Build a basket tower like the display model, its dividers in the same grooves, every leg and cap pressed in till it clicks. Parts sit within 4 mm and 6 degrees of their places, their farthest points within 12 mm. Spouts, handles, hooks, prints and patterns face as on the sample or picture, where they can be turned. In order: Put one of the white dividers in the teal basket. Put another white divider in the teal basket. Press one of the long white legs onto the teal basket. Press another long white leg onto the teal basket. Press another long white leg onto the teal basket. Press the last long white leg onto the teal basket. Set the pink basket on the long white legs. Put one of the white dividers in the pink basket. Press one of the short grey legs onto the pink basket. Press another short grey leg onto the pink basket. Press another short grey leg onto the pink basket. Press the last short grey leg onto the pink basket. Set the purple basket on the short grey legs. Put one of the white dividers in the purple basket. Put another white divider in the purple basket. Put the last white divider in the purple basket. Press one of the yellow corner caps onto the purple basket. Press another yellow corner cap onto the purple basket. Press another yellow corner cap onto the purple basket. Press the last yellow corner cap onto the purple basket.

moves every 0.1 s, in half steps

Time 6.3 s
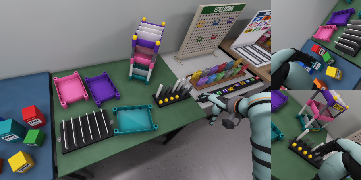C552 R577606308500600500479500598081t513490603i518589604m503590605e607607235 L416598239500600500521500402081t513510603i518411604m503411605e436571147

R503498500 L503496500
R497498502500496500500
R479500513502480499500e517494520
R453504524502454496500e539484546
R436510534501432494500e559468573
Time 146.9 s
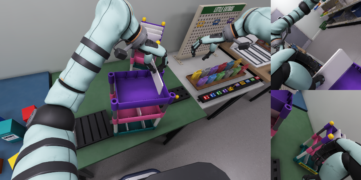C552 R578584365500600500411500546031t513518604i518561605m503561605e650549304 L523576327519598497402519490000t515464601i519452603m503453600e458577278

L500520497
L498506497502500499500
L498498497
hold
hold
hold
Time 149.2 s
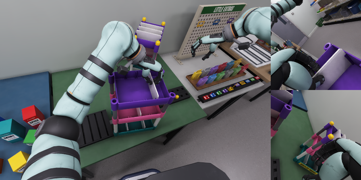C552 R578584365500600500411500546031t513518604i518561605m503561605e650549304 L523590326514599495401514490000t515464601i519452603m503453600e460584275

L499496498t501493497i499505498m500503498
L499494498t500498499i500502499m500501499
Lt500501500i500499500m500499500
Lt500501500i500499500m500499500
L499496496t500502500i500498500m500498500
Lt500502500i500498500m500498500
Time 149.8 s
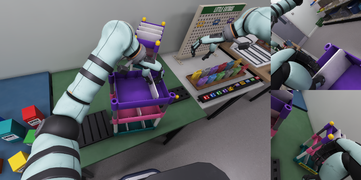C552 R578584365500600500411500546031t513518604i518561605m503561605e650549304 L523589327514599495401514490002t515466601i519450604m503451601e460584275

L498496497
L498492497t500504501i500498500m500498501
L498470497t499507502i500497501m500497503
L495446496t498508503i499496502m500496504e496468518
L480432493501498502500t498507502m500496503e482460513
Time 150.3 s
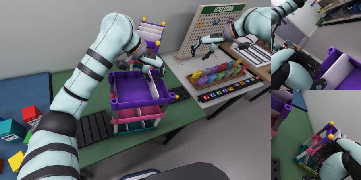C552 R578584365500600500411500546031t513518604i518561605m503561605e650549304 L522585326514599495401514490011t514471602i519447604m503448602e459580277

L458434486500494503500t499505502i499497501m500497502e464458504
L430458479500494503500m500498501e445476483
L408490473502494503500m500498501e437496462
L402514470502494503500t500501500e438510449
L403528472501492504500e444518444
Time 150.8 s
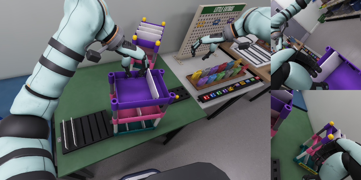C552 R578584365500600500411500546031t513518604i518561605m503561605e650549304 L503576321512599497402511484021t513478605i518444606m503444605e444576269

L406540473501492504500e451524439
L409548475501492504500e458526436
L412552475499492506500e467526438
L417554474499492506500
L419558475501492504500
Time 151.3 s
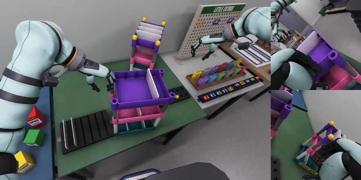C552 R578584365500600500411500546031t513518604i518561605m503561605e650549304 L478590314508600499403508476022t513478604i518443606m503443605e433583251

L421562476501492504500
L422564478499492506500e495530449
L425566478499492506500
L430570479502492506500
L433574480502492506500
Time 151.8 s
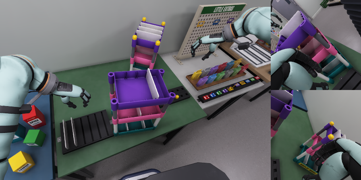C552 R577584365500600500411500546031t513518604i518561605m503561605e650549304 L457609308505600500405504469022t513478604i518443606m503443605e432592236

L437578482499494506500e518534470
L444582484499494506500e525536479
L455586486501492504500e530536483
L465590489501494504500e535536490
L480596493501496504500
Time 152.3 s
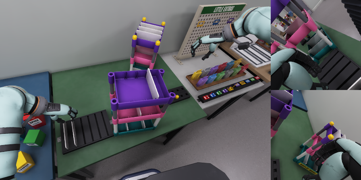C552 R577584365500600500411500546031t513518604i518561605m503561605e649549304 L443630304502600500407502463022t513478604i518443606m503443605e439601230

L495598496
L502590499
L503578500
L503558500
L502538499
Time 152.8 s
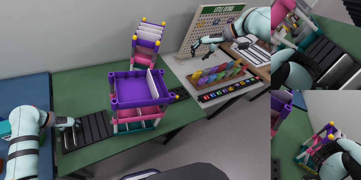C552 R577584365500600500411500546031t513518604i518561605m503561605e649549304 L441656304501600500407501462022t513478604i518443606m503443605e447608231

L502518499
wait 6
L502496499
hold
hold
Lt500496500i500503500m500503500
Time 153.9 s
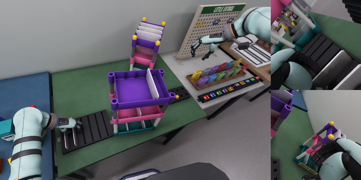C552 R578584365500600500411500546031t513518604i518561605m503561605e649549304 L441659304500600500408500462022t513478604i518443606m503443605e448608232

Lt500492499i501506499m500506498
Lt501488497
Lt502488496i501506498m500506497
Lt502489496i500506498m501506497
Lt502490496i499506498m501505497
